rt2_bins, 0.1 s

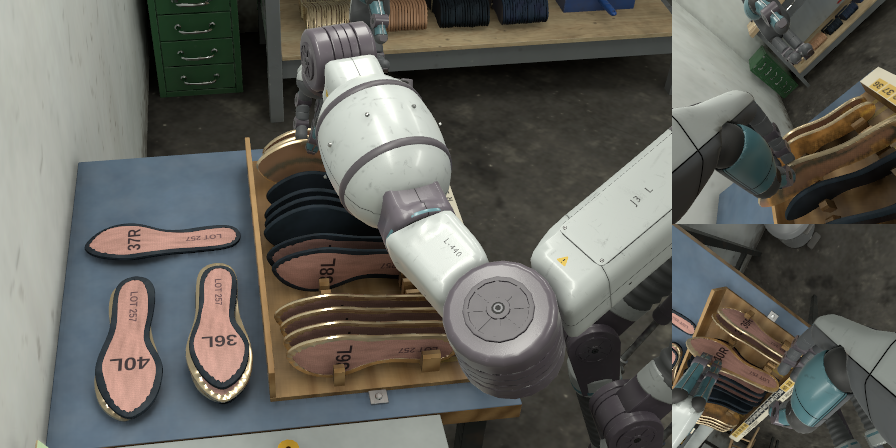R 475 -269 193, -1 97 -26, 9 -26 -96, 40, tips 21 29 153, 30 89 154, 6 90 154. L 594 -133 127, 19 -5 -98, 0 100 -5, 3, tips 21 -43 153, 29 -65 155, 6 -66 154. Base. Camera 712 1062 993, -10 -75 -66, -99 12 1

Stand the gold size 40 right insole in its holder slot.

0 128 128 128 128 128 128 177 128 130 128 128 128 128 128 128 128 128 128 123 128 128 127 255 128 128 128 128 128 128 128 128 128 128 128 128
